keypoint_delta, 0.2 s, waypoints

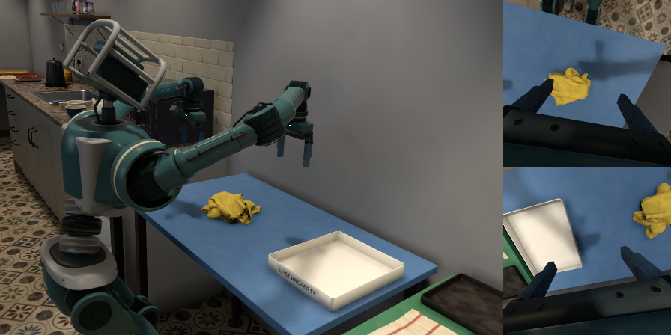R 150 393 1332, 0 100 0, -60 0 80, 110. L -196 424 1554, 0 100 0, -60 0 80, 110. Base. Camera 1507, 2 31 95, 100 -5 0

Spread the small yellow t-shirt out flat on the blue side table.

R499499497500500500500499500 L499499497500499501500500501 B510504509
